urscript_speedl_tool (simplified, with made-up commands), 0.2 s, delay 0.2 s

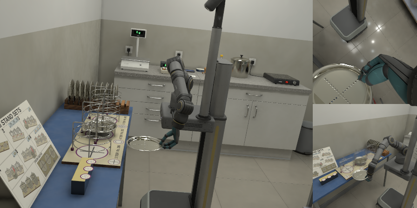R 91 612 1381, -79 61 -6, 60 80 5, 0, tips 13 33 104, 17 45 105, 4 44 105. Base. Camera 1511, 3 29 96, 99 -10 0

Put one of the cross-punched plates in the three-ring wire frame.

speedl(in_tool([-0.002, -0.002, -0.002, 0.01, 0.01, -0.01]), a=5)
rq_move(254)
set_thumb([0.000, 0.000, 0.000])
set_index([0.000, 0.000, 0.000])
set_middle([0.000, 0.000, 0.000])
set_base([0.035, 0.002, 0.00])
